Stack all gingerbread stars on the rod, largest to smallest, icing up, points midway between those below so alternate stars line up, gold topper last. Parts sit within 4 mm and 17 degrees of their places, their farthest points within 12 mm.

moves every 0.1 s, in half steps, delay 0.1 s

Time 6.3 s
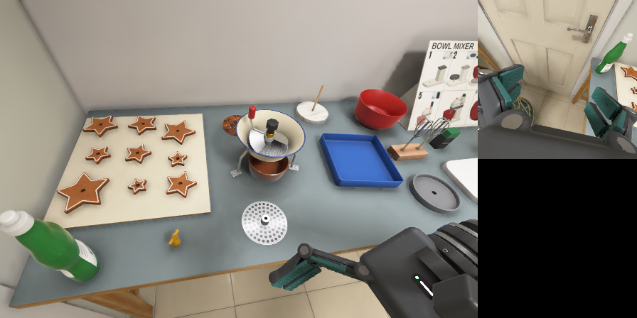C550 R519571248428559465469518593112e675526232

hold
R498498500
R496496500500500502500
R492492501499500506500
R486488503499502508500e496498500
R480482504499504512500e492492497
R473476506499504514500e494494499
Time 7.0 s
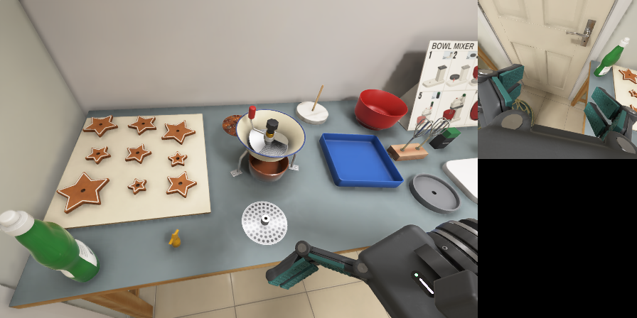C550 R518569248425556465469517594112e675526232

R471470510498506518500e492496503
R469468515498508520500e494496501
R466464519498510522500e492498503
R464460525500512524500e490498503
R463458533500516524500e490496503
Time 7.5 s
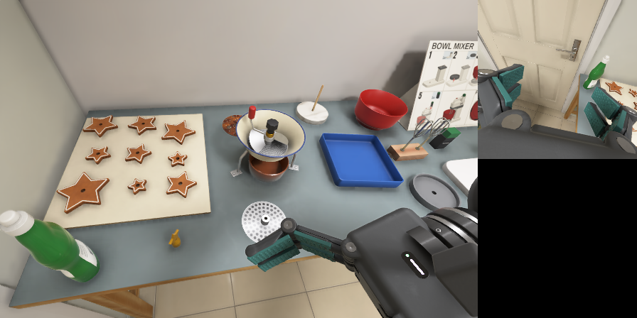C550 R509561251415543469472514595112e672524232

R465460539500518524500e490496505
R466460545500522522500e488496505
R467462553502526520500e488498505
R471466562502530518500e488498505
R476472568503532516500e486496505
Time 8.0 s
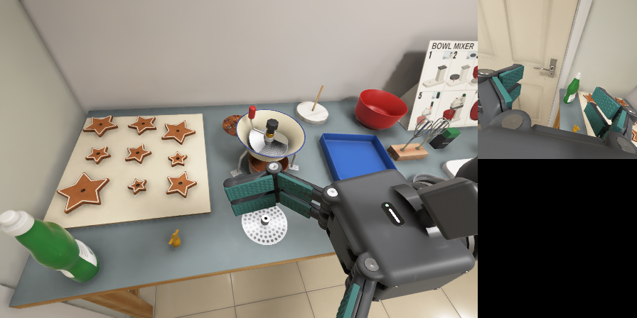C550 R500550263404524486488509599112e669523233

R480480571503534510500e486496505
R486490573501536506500e483498507
R494500576500536502500e485498507
R500510576498536496500
R504520573499536490500e483496507
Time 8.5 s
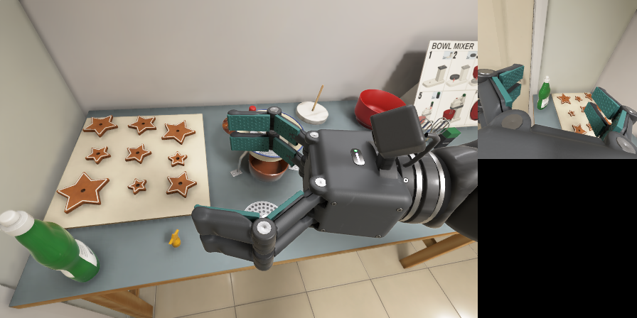C550 R495546283403516517518508598112e664521234

R511532565497534484500e482496504
R515540557494532479500e484496505
R520548550492530475500e484496505
R523554540490526473500e482496504
R524558526488520471500e482494502
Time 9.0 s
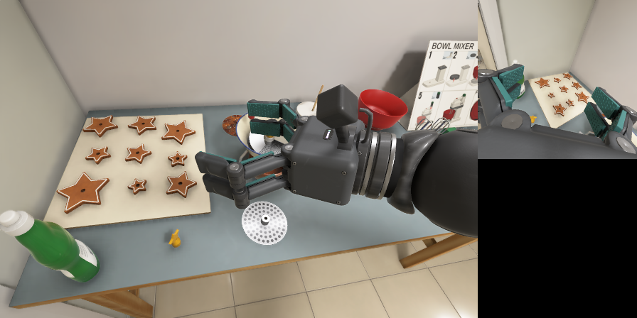C550 R498555300416532544548506588112e659519235

R527558516487516469500e482492500
R527558508485512467500e480492502
R526556500485508467500
R525552494483506466500
R523548490483504468500e476494504
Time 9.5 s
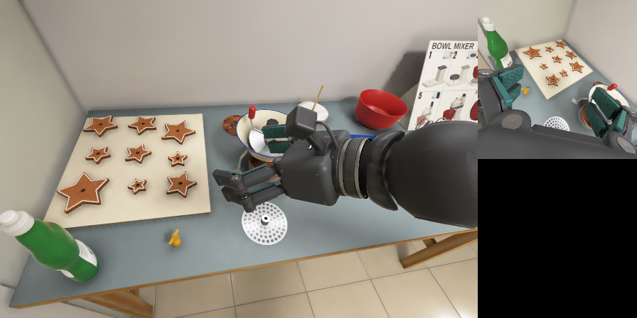C550 R505572305435559548560500580112e654518236

R521542486482500470500e478494504
R520536480482496472500e480496504
R516532475482494474500e482498504
R514526475484494479500e484498505
R512520477485494483500e486498503
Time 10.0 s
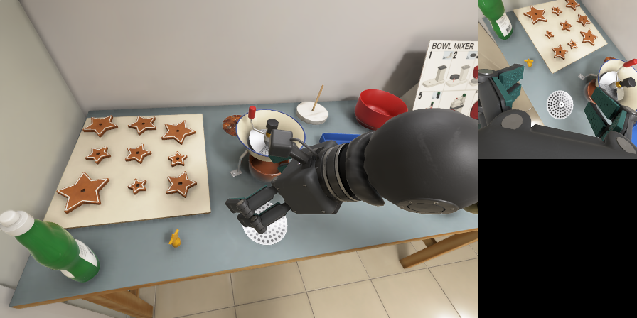C550 R511583300454581536558497581112e649517237

R510516479487494487500e488498503
R508512481489494489500e490500503
R505508484491496491500e492500503
R503506490493498493500e494500501
R500502496
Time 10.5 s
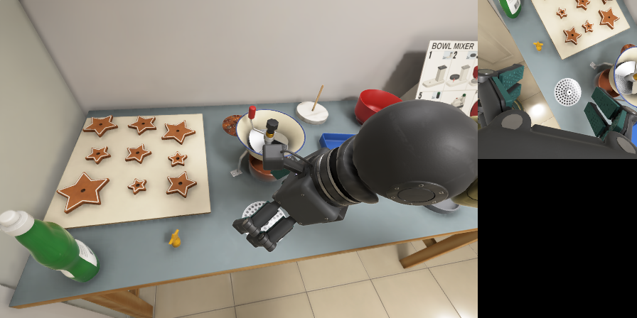C550 R514587294463590523553500585112e646517238

hold
hold
B502500501
B509500507
B520500516
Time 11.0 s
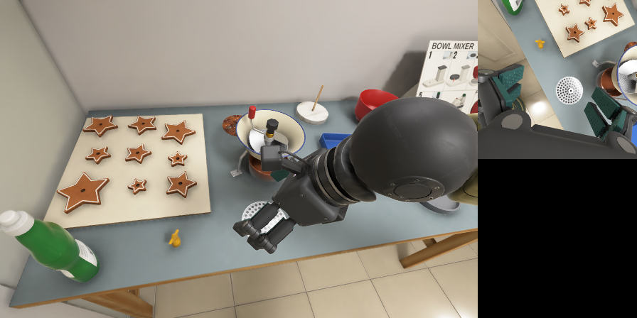C550 R514587294464591522553500585112e645517240

B532501525
B543501533
R496502502 B551502539
B557502544
B562503546
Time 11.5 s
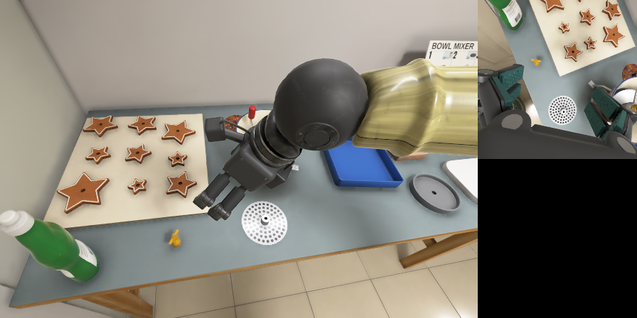C550 R493587307462591519544500590112e630517265

B563503548
B561503546
B558502542
B551502538
B542502533
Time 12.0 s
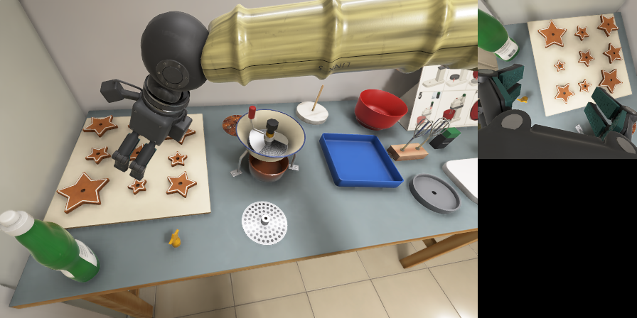C550 R454587324459591512528500596112e597517307

B532501524
B521501514
R506496497 B509500507
hold
hold
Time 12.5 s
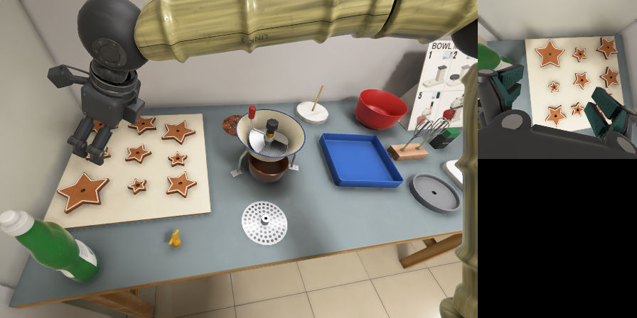C550 R436588330459591508520500598112e579517324

hold
hold
hold
hold
hold
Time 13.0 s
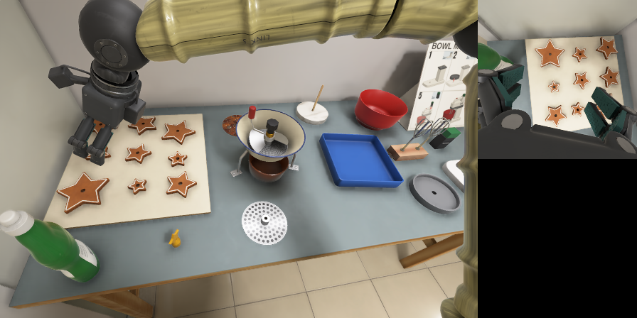C550 R436587330459591508520500598112e579517324

hold
R492508499500498500477
R482518497500494502500
R464538495500490502500
R450554496502486504500
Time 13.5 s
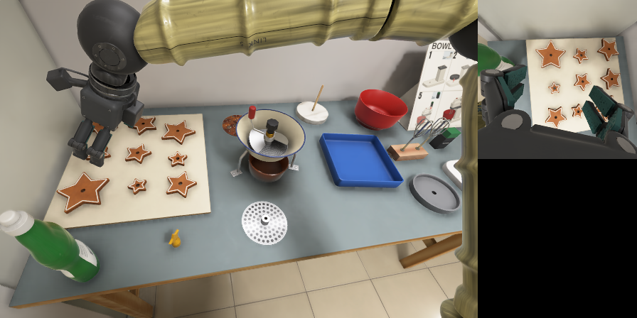C550 R434590329458590507517500599088e575519326

R438566493501484506500
R432572492501482506500
R430576492499480506500
R432576494499480506500
R440570495501482506500
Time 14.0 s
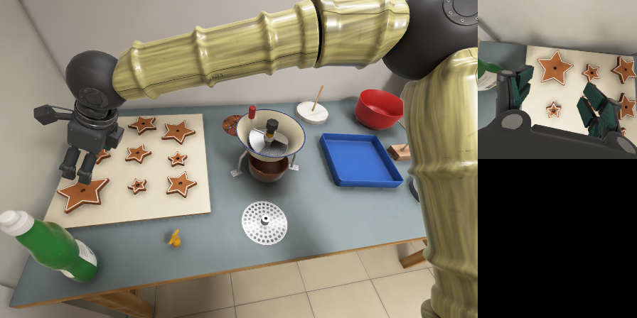C550 R418607327454589501502500600089e562530332

R450562494501484506500
R464552495
R478544498
R490530497e484506499
R496516498e492500497
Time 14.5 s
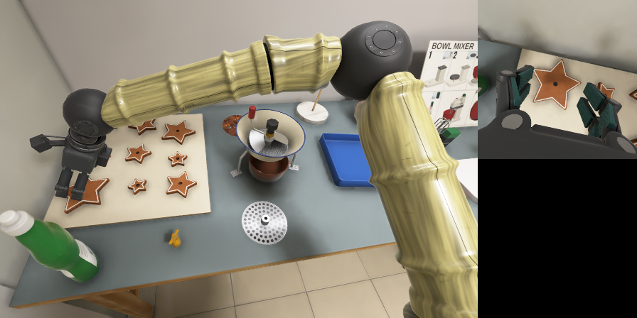C550 R406623327451587496491500600089e551542337

R500506500
hold
hold
hold
hold
R500508500
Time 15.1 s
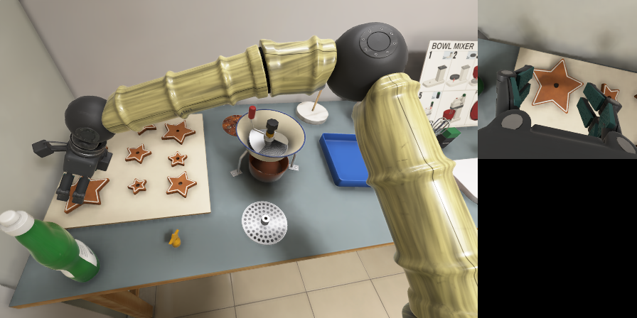C550 R406625326451587496491500600089e550542337

R500516500
R498526502
R498532502
R500528500
R500518500
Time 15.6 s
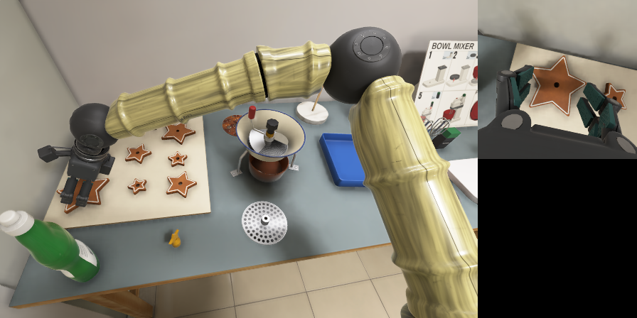C550 R405631327451587496491500600089e549544337

R500508500
hold
hold
hold
R500498498500500500482
hold
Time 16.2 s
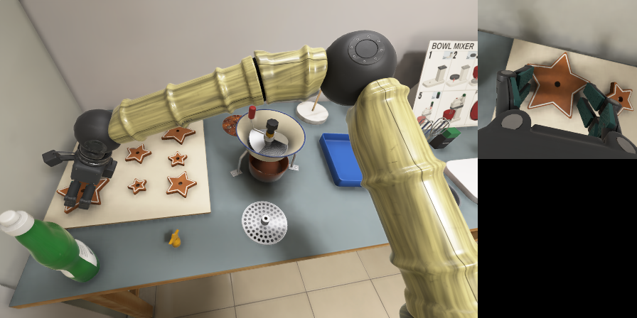C550 R405633327451587496491500600089e548545338

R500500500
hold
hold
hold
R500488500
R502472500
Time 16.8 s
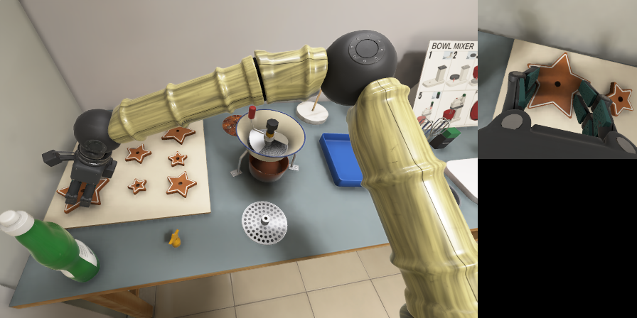C550 R406633327451587496491500600073e548545338

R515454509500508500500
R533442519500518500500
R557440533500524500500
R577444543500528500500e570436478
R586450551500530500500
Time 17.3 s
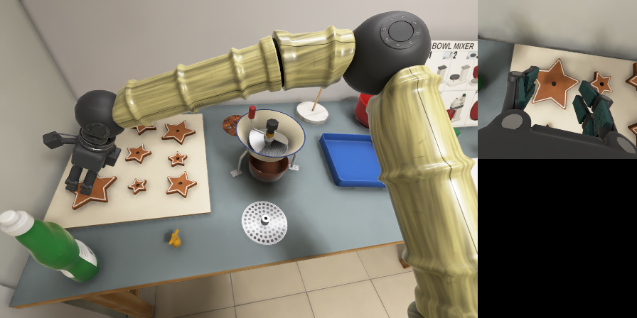C550 R413621331450587501503500600074e557536335

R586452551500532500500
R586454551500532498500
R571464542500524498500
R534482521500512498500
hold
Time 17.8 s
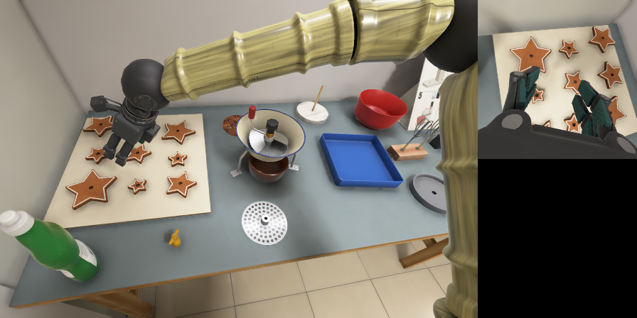C550 R435609344452587515530500595071e577523329

hold
R493504493500496500518
R485508489500492500500
R463518481500486500500
R444528469500478500500
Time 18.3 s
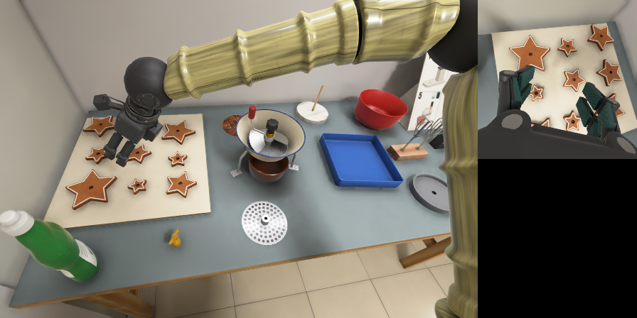C550 R433609344452587514527500596089e574525330

R431534460500472500500
R429536458500470500500
R435538462500474500500
R446538469500478500500
R462534477500486500500
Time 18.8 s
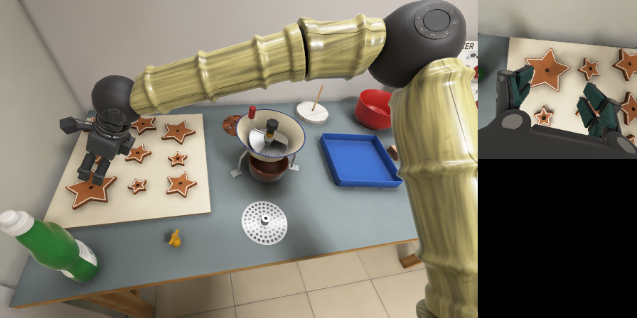C550 R417618334451587503505500600089e562535335

R475532486
R487522491
R494516496
hold
hold
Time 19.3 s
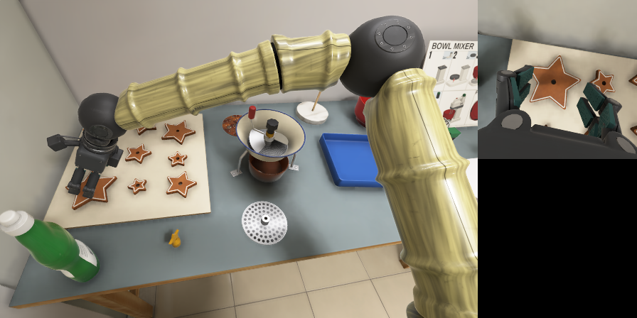C550 R411625330451587499499500600089e554540337

hold
hold
hold
R494508496500496502500
R491516489500494502500
R493524491
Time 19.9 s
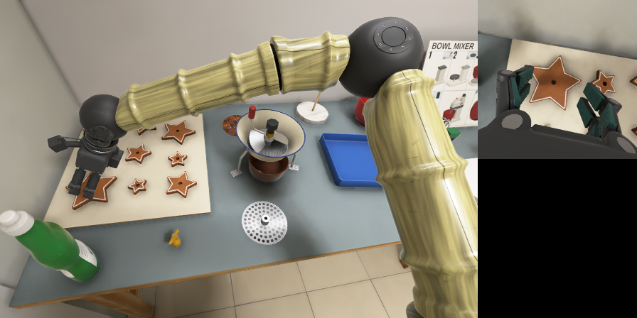C550 R410626330450587499498500600089e554541337

R496526496
R498526498
R498520498e492500497
R500510498
R500502498
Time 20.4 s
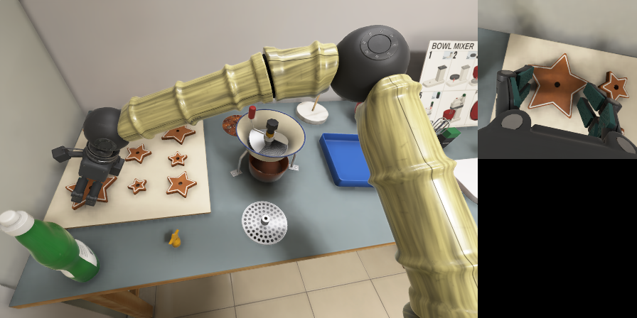C550 R409633329450587498496500600089e552543338

hold
hold
R500500500500500500482
hold
hold
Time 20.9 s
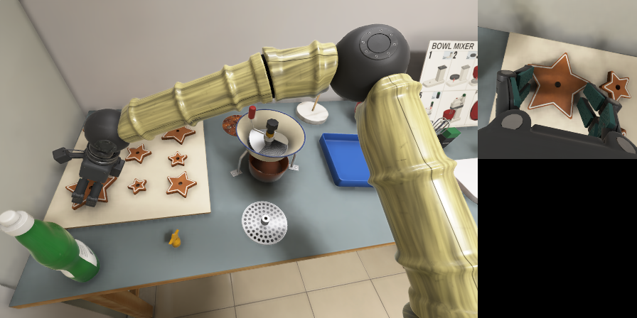C550 R409633329450587498496500600088e552543337

hold
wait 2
R498492500
R498484500
R500480498
R500482498
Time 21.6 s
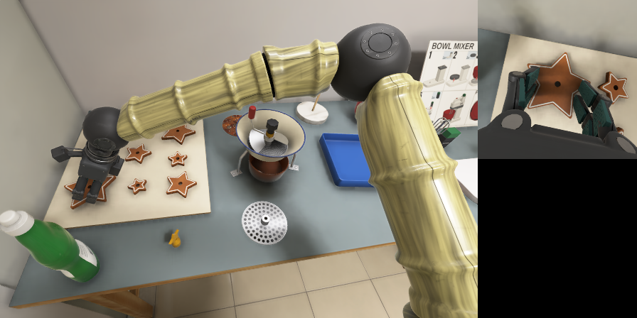C550 R409631329450587498496500600073e552542337

R500488500
hold
hold
hold
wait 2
R500486498
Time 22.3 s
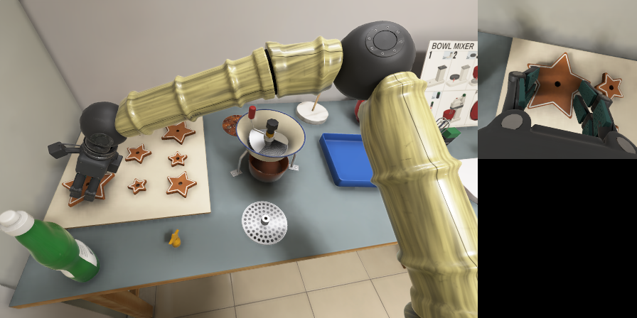C550 R409629329450587498496500600073e552542337

R502468500
R508440505500510500500
R519422512500520500500
R538414521500526500500
R559420533500530500500
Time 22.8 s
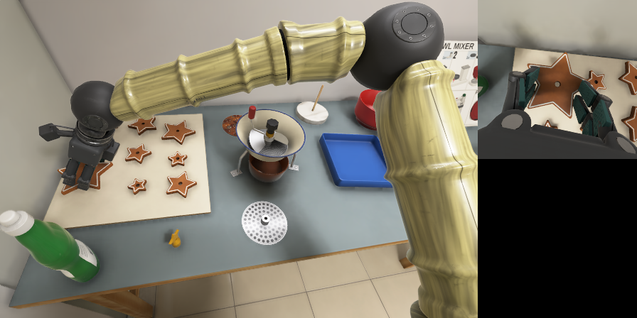C550 R414613332450587504509500600073e559531332

R575432544500532498500e567436467
R582444549500530498500e573446470
R586454551500530500500e576456474
R592464554500530500500e576462476
R594468554500530498500
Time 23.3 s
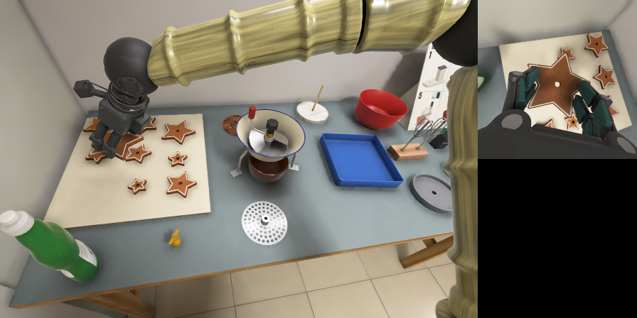C550 R434599344453587517535500594073e575520326

R592468554500530498500
R590468554500530498500
R592468556500532500500
R594468556500532500500
R592468554500530498500
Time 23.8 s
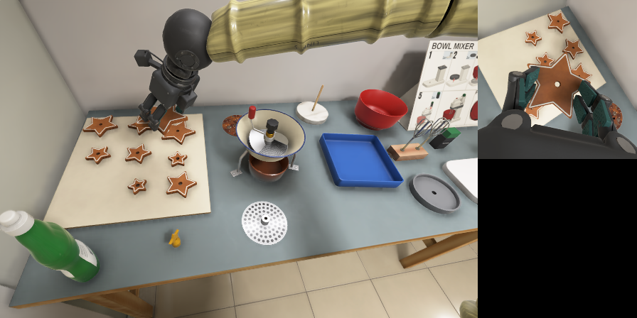C550 R459591359460587530560501580073e595512320

R592470554500530498500
R592470556500532498500
R594468554500532498500e549484468
R592466554500530498500
R592468554500530498500
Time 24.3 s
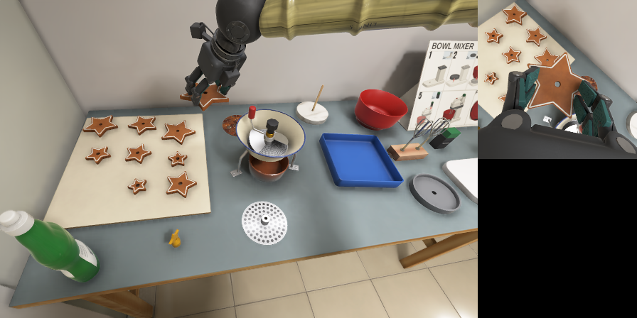C550 R485582374470587540580501559073e612509313

R592470556500532498500
R592468556500532498500
R592466554502530498500
R592468554502530498500
R594468556500532498500
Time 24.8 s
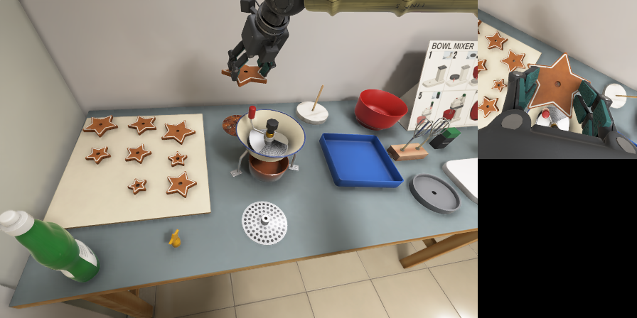C550 R510573389483587547594500534073e624508307

R594470556500532498500
R592468554500532498500
R592468554500532498500
R594470554500530498500
R596478556502530498500
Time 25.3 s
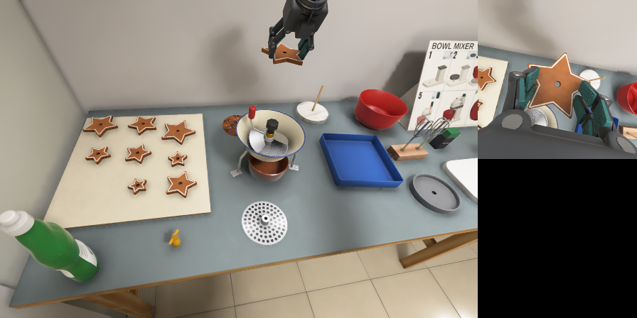C550 R535565404497587549600500505073e632508303

R596486556502532498500
R596496556500532498500
R594506556500530498500
R592526554500526498500e507512507
R586546549502520498500e513518511
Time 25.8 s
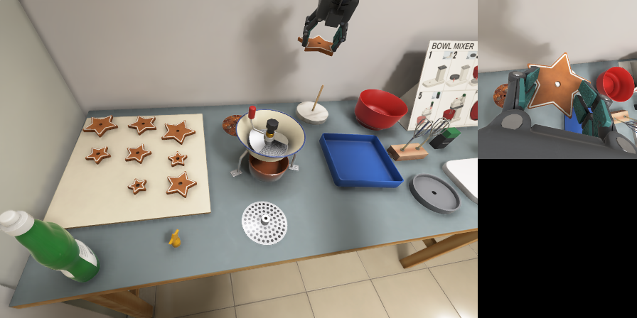C550 R561564420511587548597500477073e635510302

R571566542e523528516
R555582533e526534520
R536590523e522532520
R521586514500500500500
R510572505
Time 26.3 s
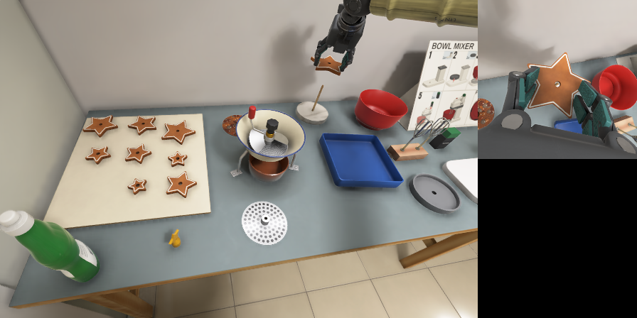C550 R577585429514587547596500471073e641518307

R504556500
R500536500
R498520498
R498508498
hold
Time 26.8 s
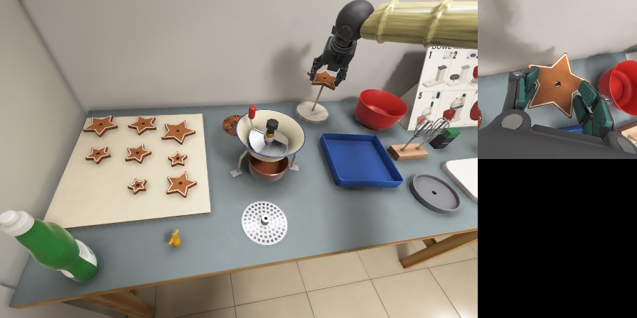C550 R578596430514587547596500471073e643522310

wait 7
R498498498
hold
hold
hold
R502502502
R506506504
R506514502
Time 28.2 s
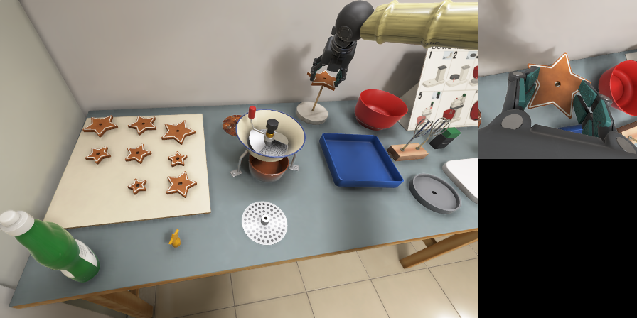C550 R579597430514587547596500471073e643522310

R504518500
R500520500
R498516500
R498508498
hold
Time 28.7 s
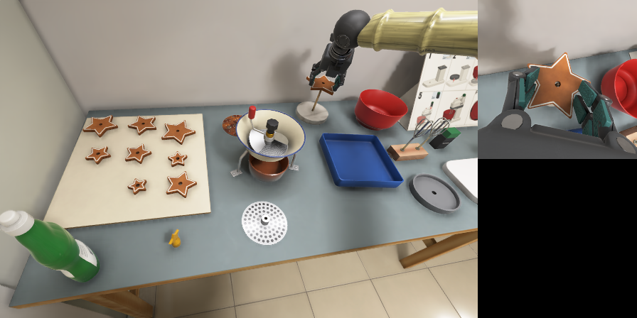C550 R579602431515587547596500471073e643524311

hold
hold
R498512500
R498530500
R498554500
R498568498
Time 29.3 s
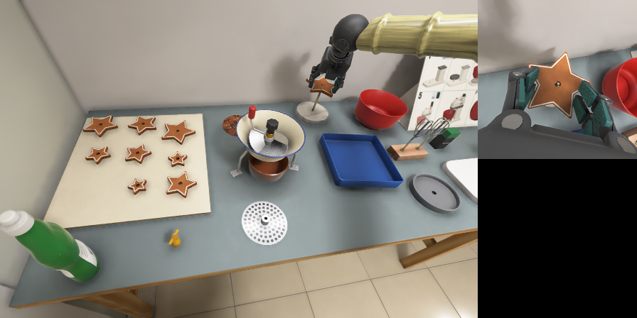C550 R579606431515587547596500471073e643525313

R498574498
R498574500
R498568498
R498556498
R498538498
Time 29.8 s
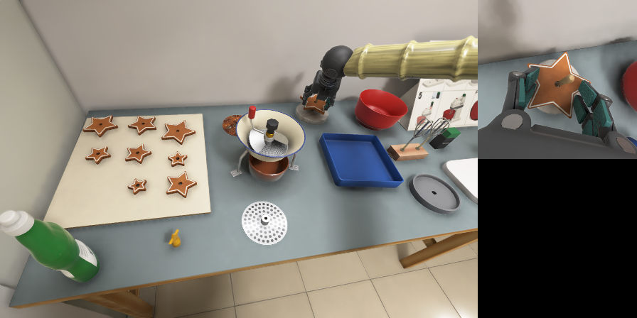C550 R579626431515587547596500471073e642530318

R498520498
R498508498
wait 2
R498502500
R498504500
hold
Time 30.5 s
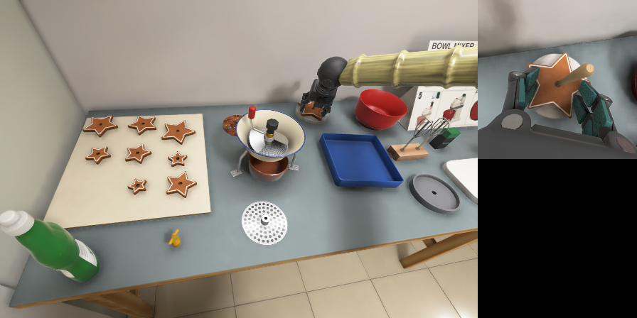C550 R579630431515587547596500471073e641531319

hold
hold
R498502498500500500512
hold
R498500500
